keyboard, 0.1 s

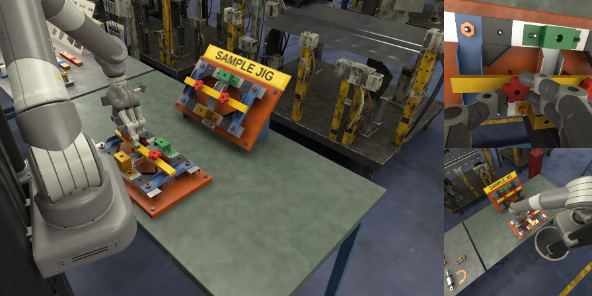R -317 694 1003, 10 98 -19, 71 -20 -67, 27, tips 0 -29 175, 30 9 178, 0 21 178, -30 95 176. Base. Camera 812, 1 60 80, 100 -1 0

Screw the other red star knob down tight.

> e4 x15
